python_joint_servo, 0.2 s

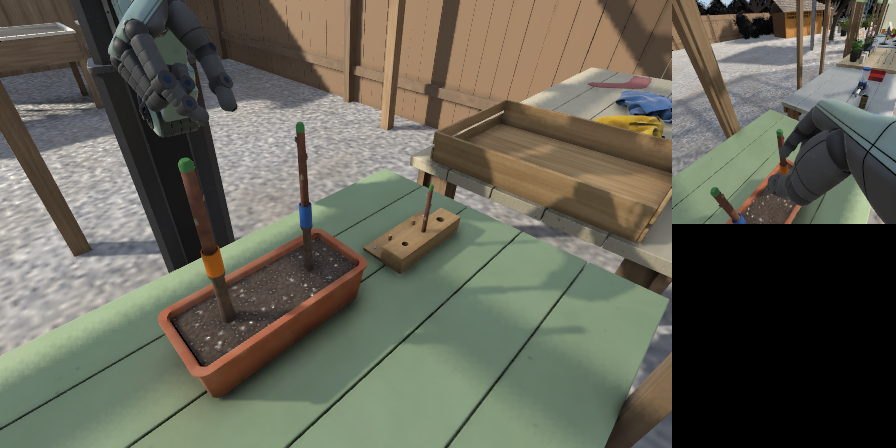R joints -9 14 140 -18 -104 63, 596 46 352, 50 37 -78, 60 -80 0, 16, tips 19 31 149, 20 81 150, 8 53 90, -13 49 79. Torso joints 761. Camera 1048 -18 495, -71 37 -60, 46 89 0
arm.servo_j([-0.155, 0.243, 2.445, -0.312, -1.819, 1.095])
arm.gripper.move(0.016)
arm.move_thumb(0.019, 0.031, 0.149)
arm.move_index(0.020, 0.081, 0.150)
arm.move_middle(0.008, 0.053, 0.090)
arm.move_ring(-0.013, 0.049, 0.079)
torso.move(0.761)

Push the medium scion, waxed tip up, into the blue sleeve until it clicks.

finish()
